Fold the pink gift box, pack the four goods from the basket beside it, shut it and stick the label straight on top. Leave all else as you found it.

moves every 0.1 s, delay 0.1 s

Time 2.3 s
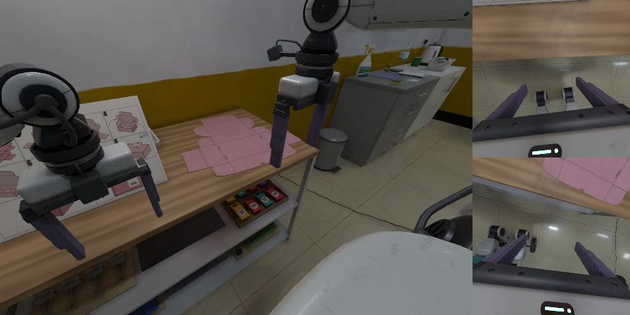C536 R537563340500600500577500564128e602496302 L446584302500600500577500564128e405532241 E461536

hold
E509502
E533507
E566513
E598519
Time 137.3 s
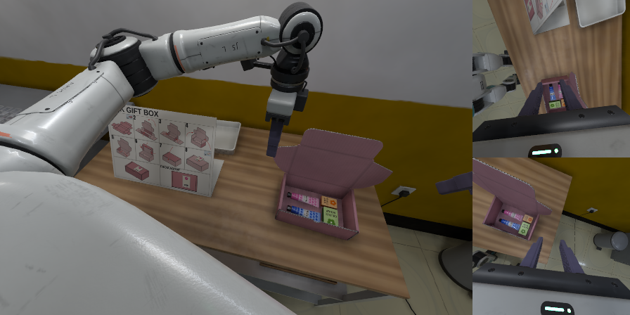C548 R611581305510594532599490498044e630526213 L522589337500600500527500596044e448536331 E527548

E426489
E444492
hold
hold
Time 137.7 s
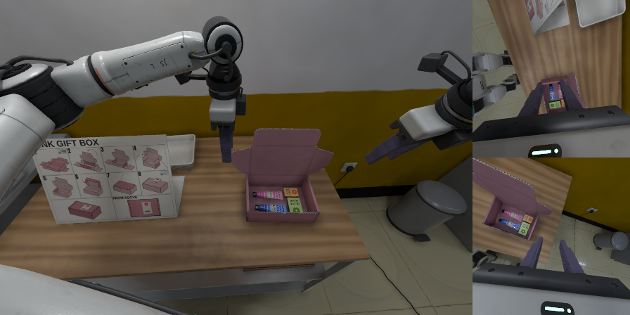C546 R588582330502594534597490524044e630527246 L493590338500600500501500600044e424536313 E512546

hold
hold
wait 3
R500503500 L500503500
R500509500e500509500 L500509500e500509500
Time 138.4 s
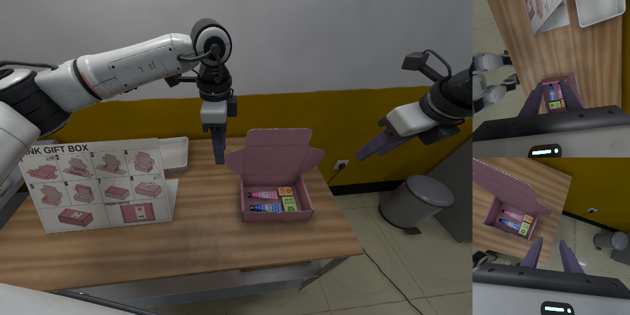C546 R586583331501594534596490525044e629527248 L492590338500600500500500600044e422537312 E512546

R500517500e500517500 L500517500e500517500
R500523500e500521500 L500523500e500522500
R500525500e500522500 L500525500e499522500
R500523500e500523500 L500523500e500522500
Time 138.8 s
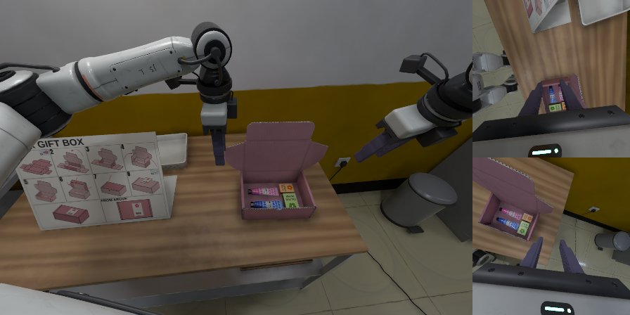C546 R586584331501594534596490525044e629528248 L492592338500600500500500600044e422537312 E512546

R500521500e500522500 L500521500e500522500
R500520500e500521500 L501520500e500521500
R500520500e500520500 L500520500e500520500
R501519500e500519500 L500519500e500519500
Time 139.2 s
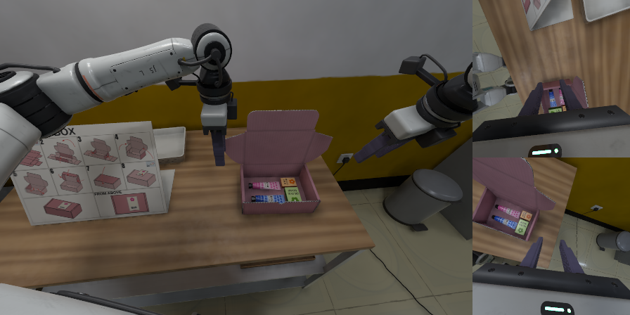C546 R586584331501594534596490525044e629527248 L492592338500600500500500600044e422536312 E512546

R501518500e500519500 L500518500e500519500
R500515500e500517500 L500515500e500517500
R500508500e499511500 L500508500e501511500
hold
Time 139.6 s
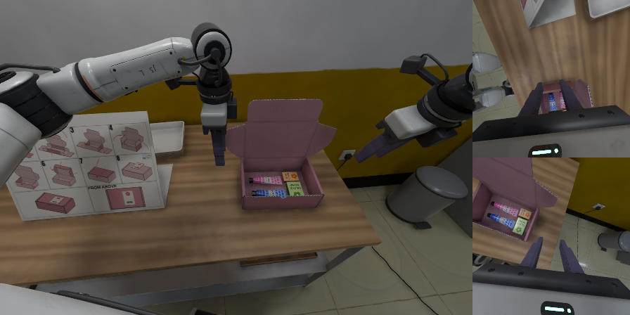C546 R586582331501594534596490525044e629527248 L492590338500600500500500600044e422536312 E512546

hold
hold
hold
R499503504498493499500 L491500521501500500500
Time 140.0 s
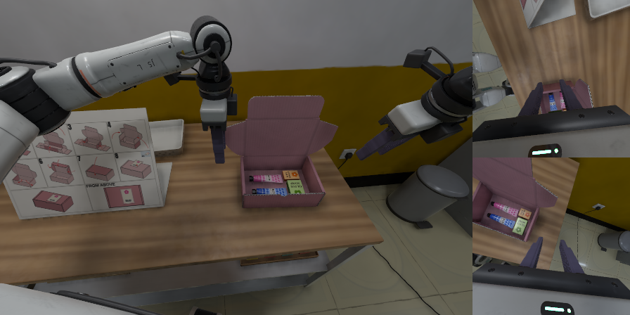C546 R586581331501594534596490525044e629526248 L492589338500600500500500600044e423536312 E512546

R499505507496485498500 L483498542503499500500
R499506509495483497500 L483493550505498500500
R500505508495483497500 L488488547507498500500
R500505508495483497500 L494490529506499500500
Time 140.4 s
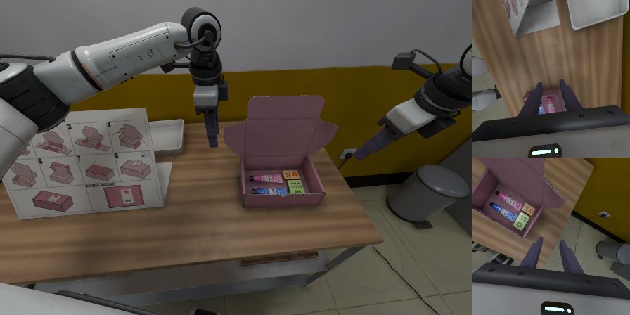C546 R586583334498596528588489545044e628527251 L486587355500600505498495600044e423535312 E512546

R500505508496483497500 L498496510
R500505508496483497500
R500505508495483497500
R500506508495483497500
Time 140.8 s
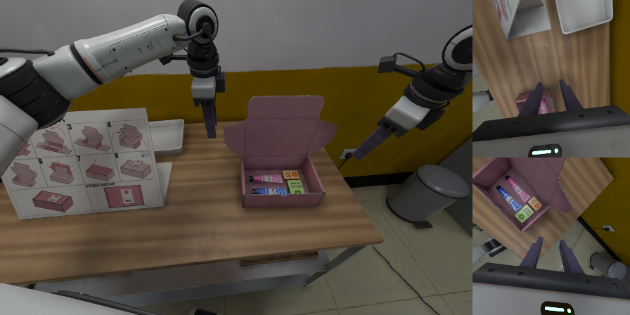C546 R586586338495598518570490570044e622528259 L484585360500600509497491600044e424533312 E512546

R500505508496483497500
R501504508496483497500e488498515
R501504508495483497500e487497514
R501504507495483497500
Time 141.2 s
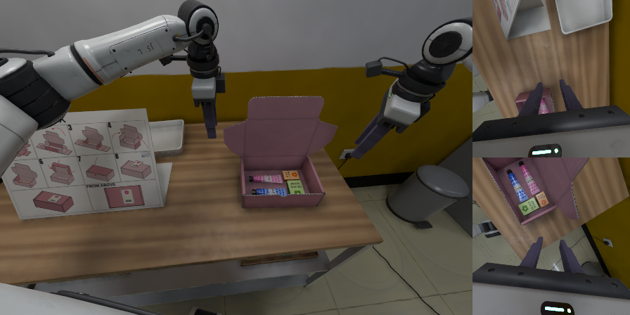C546 R586589342496599510549494587044e617528266 L484586360500600509497491600044e424533312 E512546

R501504508496483497500
R501502508496483497500
R501501510496483496500
R501500519499484497500
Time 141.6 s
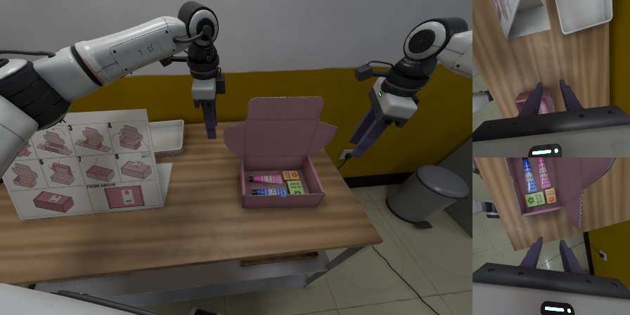C546 R587590346499600502524499597044e609528273 L484586360500600509497491600044e424533312 E512546

R501498529502484498500
R502492537505483498500
R501488540506484499500
R501492527505491499500
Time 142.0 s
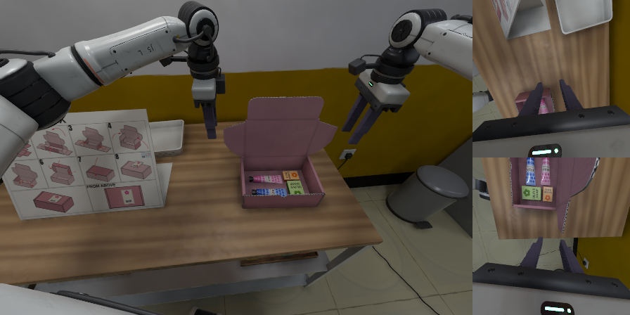C546 R587587360499600506499494600044e595528282 L484586360500600509497491600044e424533312 E512546

hold
R501499502
R501499501501500500500
hold
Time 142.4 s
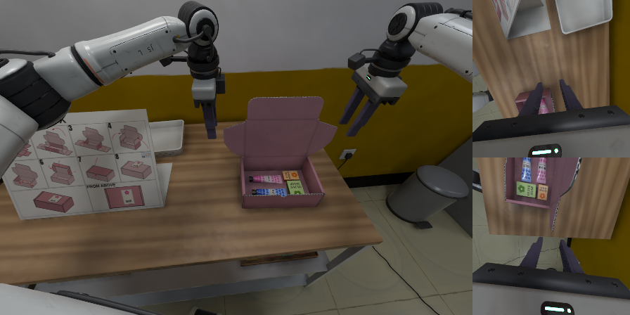C546 R587586363500600509497491600044e593528283 L484586360500600509497491600044e424533312 E512546

R500500500
hold
R497500500500500500495 L503500500500499500495
R483500499 L517500500
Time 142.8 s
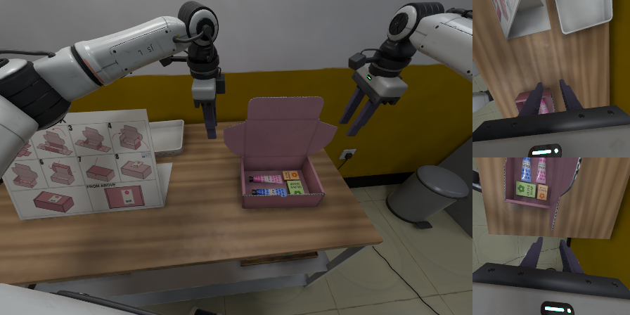C546 R587586363500600509497491600044e594528283 L485586360500600509497491600044e424533312 E512546

R468500498e495496502 L532500500
R464500498500500500495 L538500500
R466499498 L534500500500501500495
R479500498500500500495 L520500500
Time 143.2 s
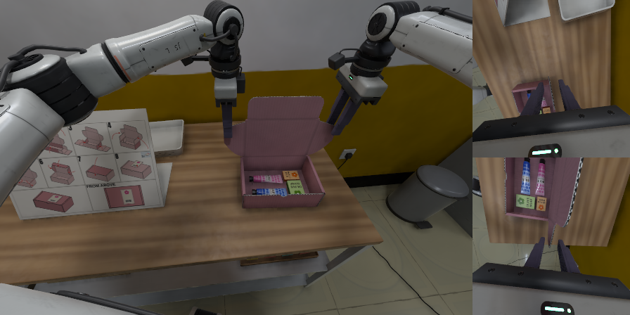C546 R572585362500600509497491600034e591526284 L500586360500600508497492600034e438532314 E512546

R493500499 L507500500501500500495
R500500500500500500497
R500500500500500501495 L500500500500500500495
R500500500500500501495
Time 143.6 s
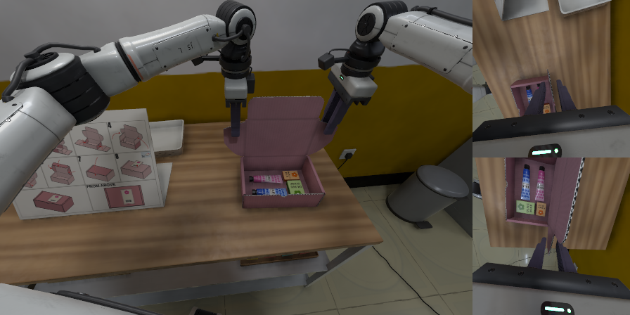C546 R571585362500600509497491600024e591526284 L501586360499600509497491600024e440532314 E512546

R501500500500500500495 L500500500500500500495
R501500500500500500495
R500500500500500500495 L500500500500500500495
R500500500500500500495
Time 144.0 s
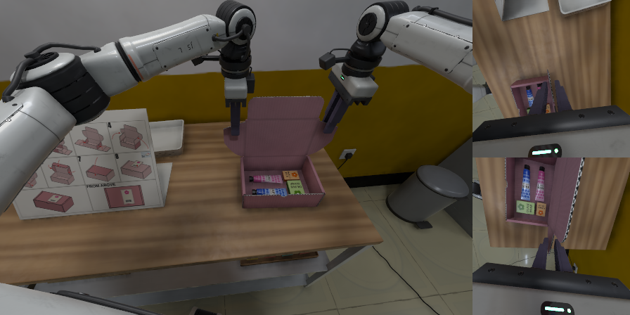C546 R571585362500600509497491600014e591526284 L501586360499600509497491600014e440532314 E512546

R500501500500500500496 L500500500500500500495
R500500500500500500497
R500500500 L500500500500500500497
R500500500500500500497
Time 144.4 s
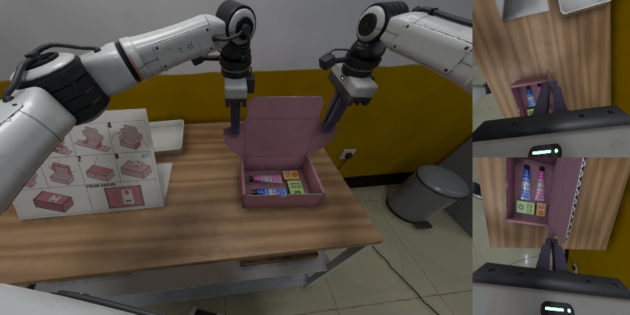C546 R571586362500600509497491600007e591526284 L501585360499600509497491600004e440532314 E512546

L500500500500500499497
hold
R500500500500501500500 L500500500500499499500
R500500498500508501500 L500500498500492499505
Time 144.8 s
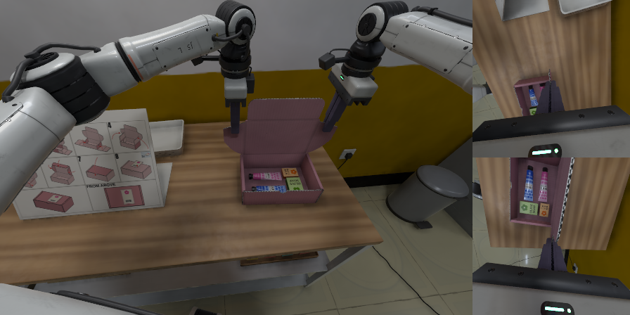C546 R571586362500600509497491600002e591526284 L501586360499600508497492600002e440532314 E512546

R500500496500515501500 L501500496500485498500
R499499495500518501500 L501500495501482498500
R499499495500519502500 L501499495500481498500
R499500495500519502500e506496497 L502499495500481498500
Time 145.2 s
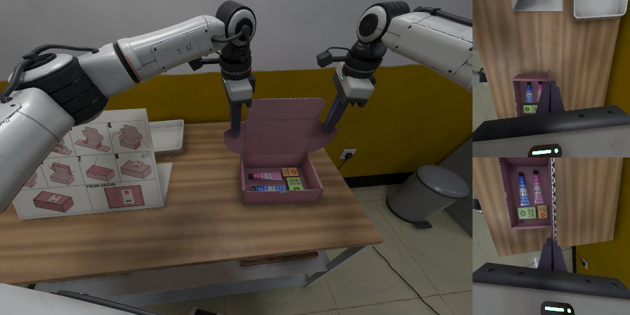C546 R570586360500600509519492598002e592527283 L502586358499600509475492596002e439532314 E512546

R499500496500519502500 L503500495500482498500
R498500496500518501500 L503500495500482498500
R497500496500518501500 L503500496500481498500
R497499495500519502500 L503499496500481498500
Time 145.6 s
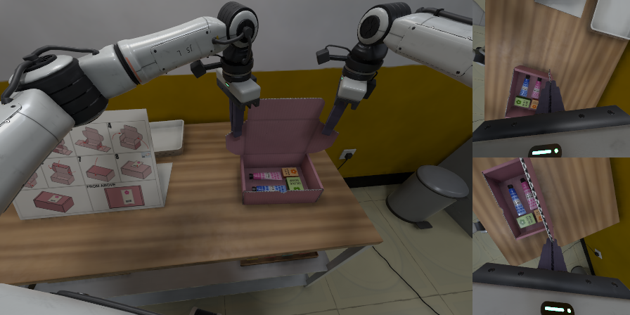C546 R570586358500600509549492587002e595526282 L503586356499600508445493583002e439533314 E512546

R497499495500519502500 L504499496500481498500
R496499496500519502500 L504500496500481498500
R496500497500519502500 L504500496500482498500
R496500497500518502500 L504500497500482498500
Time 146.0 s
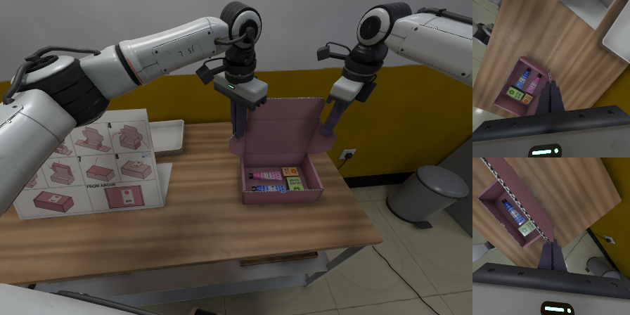C546 R568586356500600509570494572002e597526281 L504586354499600508426494567002e439533314 E512546

R496500497500518502500 L505500497500482498500
R495500497500519502500e500496500 L505500497500481498500
R495500497500519502500 L505500497500481498500
R495499497500518502500 L505500498500482498500
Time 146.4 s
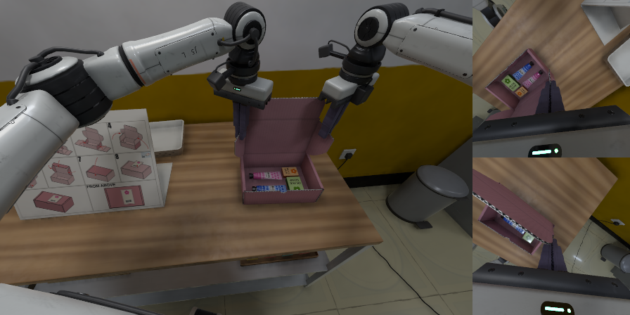C546 R566586355500600509589496546002e597525280 L506586353500600508408496540002e440533314 E512546

R495499498500518502500 L505500499500482498500
R495499499500519502500 L505500499500482498500
R494500499500519502500 L505500499500482498500
R495500499500518502500 L506500499501481498500
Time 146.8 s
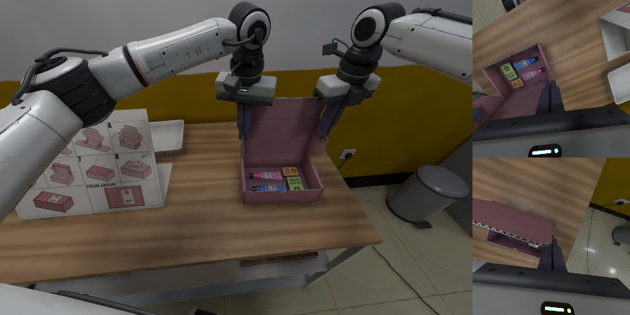C546 R564586354500600509598498519002e597525281 L508586352500600508401499513002e442533314 E512546

R495500499500518502500 L506500500500481498500
R495500500500518502500e497496501 L505500500500482498500
R495500499501517502500 L504501499501483499500
R497502492506511501500 L503503492507489499500
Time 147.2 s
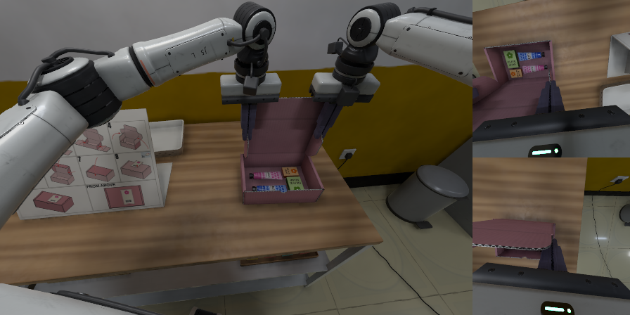C546 R562586354500600509600501495002e596524281 L510586352500600508401501488002e444533314 E512546

R500506484512504501500 L502506484513496500500
R501509478516500500500 L501509478516501500500
R501512477517498500500 L500512477517502501500
R501516478517497500500 L500516478517502501500
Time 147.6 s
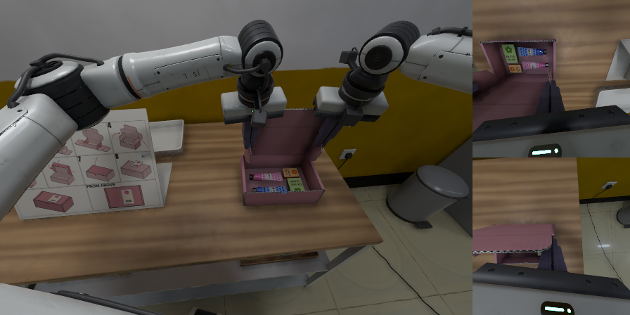C546 R562589345500595533599504490002e614525269 L511589344499595532401504484002e437535314 E512546

R502518480517497499500 L500518480517503502500
R501521481516497499500 L499521481517503502500
R501523482515497499500 L499524483515502502500
R501526484515498499500 L499527485515502503500
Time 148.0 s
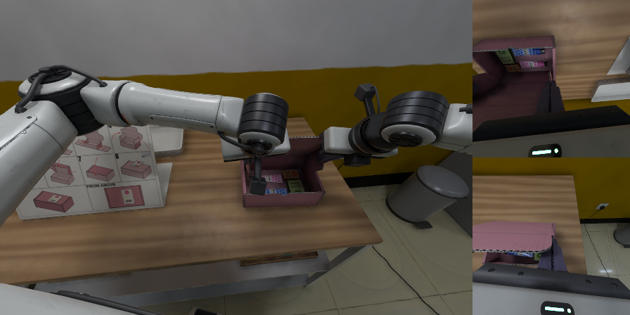C546 R563596339499583556600505495003e623530259 L511595337499583556401506489002e438537314 E512546

R501528487515498499523 L499529487514502503524
R501529491515498498500e505516491 L499530489514502503500e526502499
R500527493514498498500e504526490 L499528492514502503500e532494497
R500518496508499499500 L500514498509501502500e522496498
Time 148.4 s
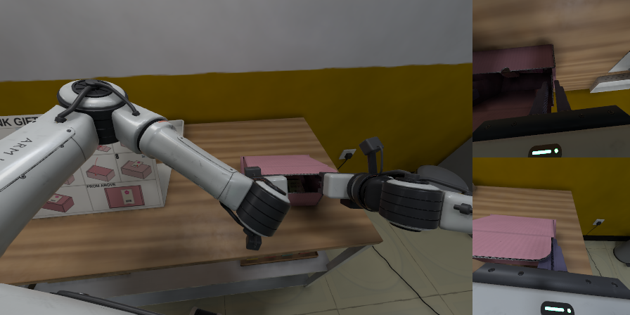C546 R563606334498564576600504500002e629540250 L511607331498565576400504494026e447541314 E512546

L500504500e507498499
hold
hold
R501501500
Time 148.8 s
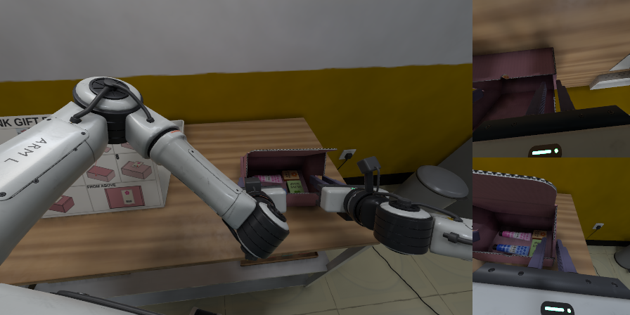C546 R563610333497561579600504500026e630546248 L511610331497562579400503494026e453540314 E512546

L500500500
hold
hold
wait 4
R500498493492500499500e500499500 L501498493492501500500e496484501
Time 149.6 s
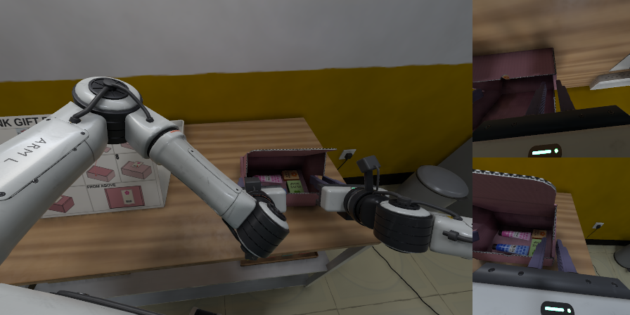C546 R563610333498562579600504500026e630546248 L511610331497562579400503494026e452540314 E512546

R500496487484500499500e499480505 L501496486484502501500e491476500
R499494485482499499500e498470508 L500494484481502501500e482483501
R499493485482499500503 L497495486480501501500e478490501
R499488485483501503500 L487496489481501501500
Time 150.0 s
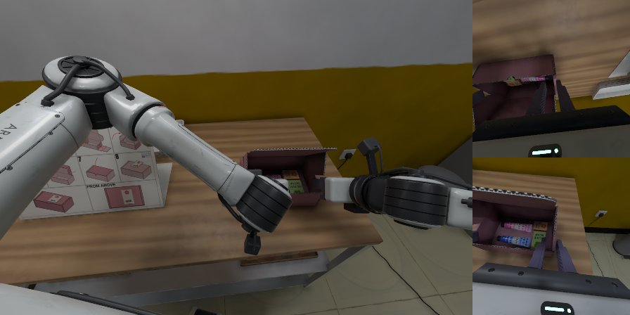C546 R563607327498577563600502500026e629539250 L511608325498578562400501496026e448533314 E512546

R498480485485502506508 L476496492481501500503
R498472486486503510500 L464497497481501499500
R497466488488504513507 L459498506482500499510
R497463490489504514500 L469501524486500495500
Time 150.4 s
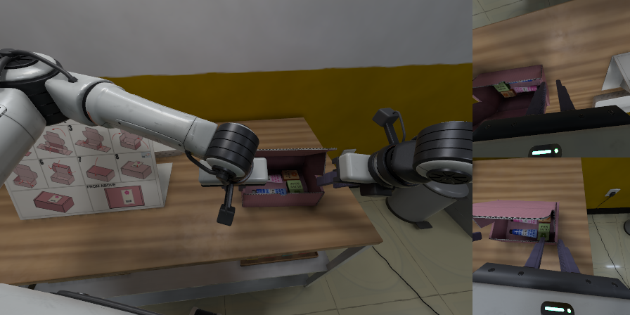C546 R563597321490589545599514495039e630531248 L498606323499593538400500497026e429531313 E512546

R495462490489504515517 L482503541490501491514
R490461491490504515500 L489505549493501490500
R486460491492504516524 L493504551495501489508
R481459492493504517500e500492496 L497505551495501488500e491509495
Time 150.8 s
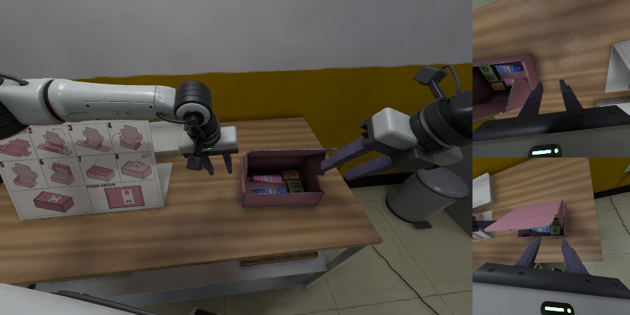C546 R558577316469589532592537485077e632527242 L490608344515596522401515498052e409536306 E512546

R478459494493504517525e498490500 L502505549496500487514
R476461500494504516500 L509505540498500485500
R475465508494504516515 L515505530500501482514
R475475524495503515500 L519504524502500481500
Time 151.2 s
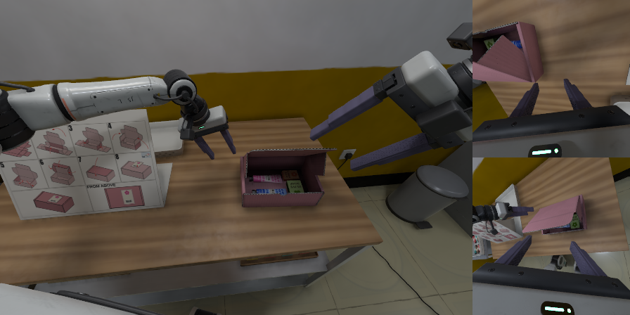C546 R548560316449582526578557475116e630523244 L493610362537591517408538497080e408542306 E512546

R475485539497502514512 L525504519502500483516
R476491547498502513500 L538505512501500489500
R480493545499502512500e481503530 L546505505500500496500
R488496528500502507500e489502516 L531503501
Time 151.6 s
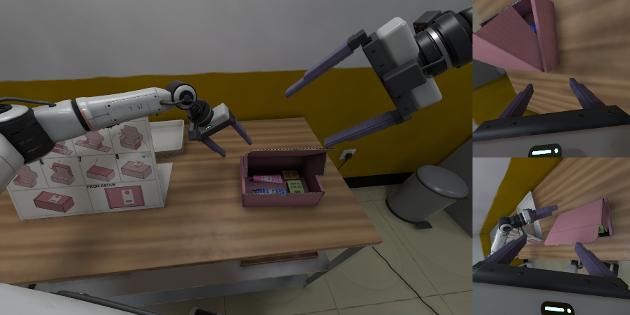C546 R538555332436573524567568470128e625524255 L506611368552583518415553497096e411548307 E512546

L510500500
hold
L500500499
hold
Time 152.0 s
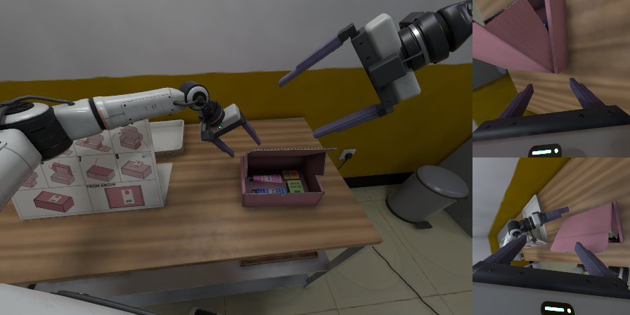C546 R536554337434571525564571469128e622525260 L511611368552584518415553497096e417548309 E512546

hold
R499513486 L519506501497502500500
R497526473 L539513501495503500500
R498532469 L546517500494504500500
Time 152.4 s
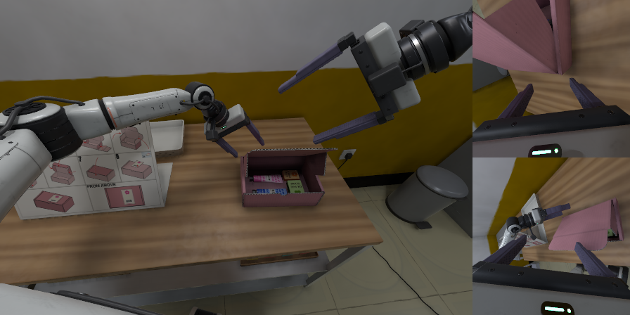C546 R536558333434571526564571469128e624526258 L517613368552584515415553498096e421549310 E512546

R498534471 L543517501494504500500
R497536474e511510482 L537517499494504500500
R497538477 L531515496495503500500
R497540481 L523510493497501499500
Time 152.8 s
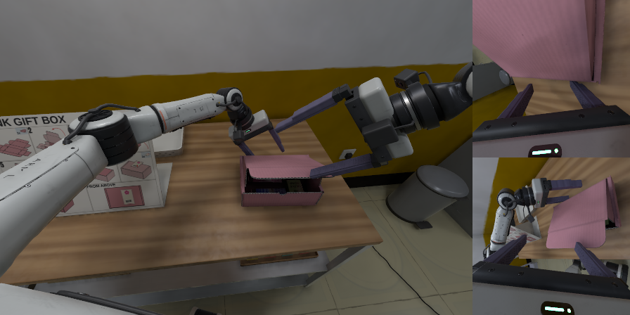C546 R535575319434571526564571469128e630532247 L536622367553585502415553498096e449554312 E512546

R497542484 L516504492
R496541488 L508501496
R497541491
R498538496 L500500500
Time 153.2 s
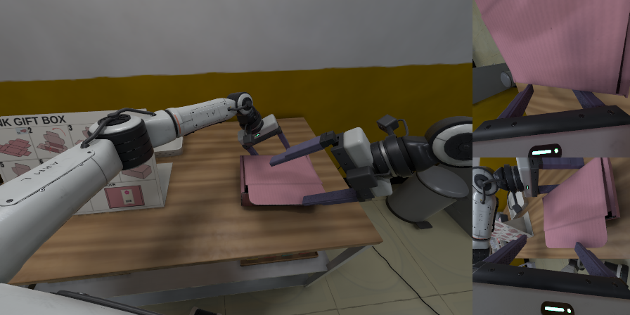C546 R533594314434571526564571469128e632539244 L540623365553585502415553497096e451555312 E512546

R499534501e497511505
R499529507e495509509
R499525513e494510511
R499521518e492510514
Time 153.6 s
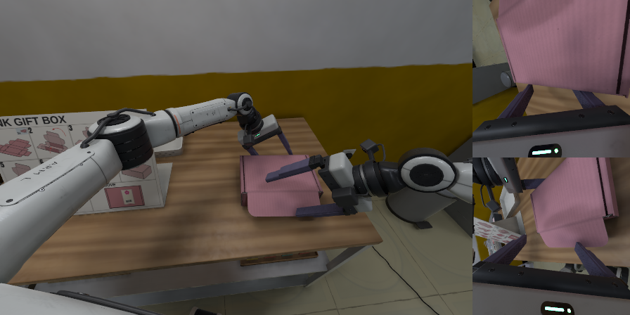C546 R533606315434571525564571469128e631543246 L540623365553585502415553497096e451555312 E512546

R499517518e493509512
R499514506e497508504
R500515495e501505497
R500520493
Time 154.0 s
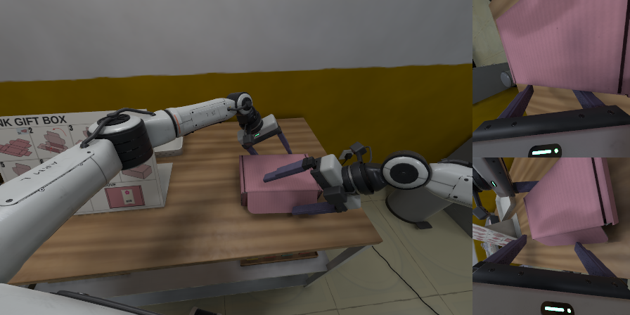C546 R533612318435571525564570468127e629546250 L540622366553585502415553498096e451555312 E512546

R500521497
R500505507
R499490512
R499480514 L501499498499500500500
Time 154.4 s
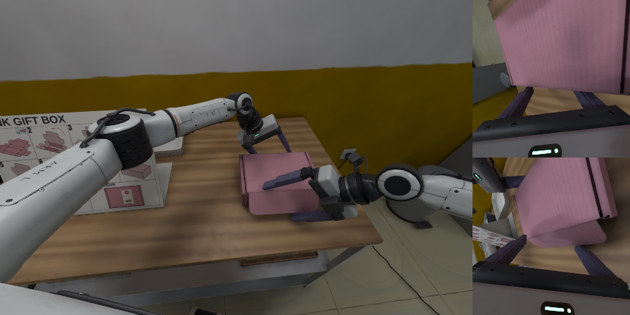C546 R533616318434571524564570468128e628548250 L540623366553585503415553497096e451555312 E512546

R500474514
R500471512
R500471511
R499474512
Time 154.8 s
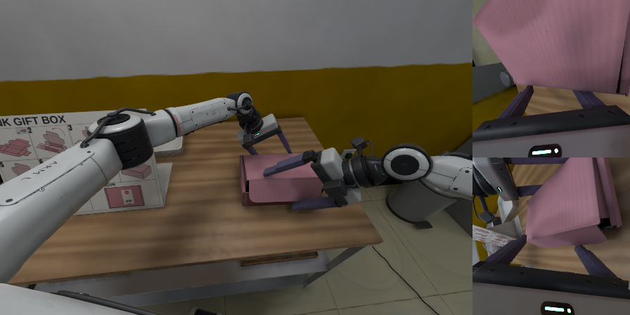C546 R533607322434571525564570468128e628545251 L540623366553585502415553497096e451555312 E512546

R499479515
R499487517500499498500
R498495516499498495500e489490518
R496501510497496491500
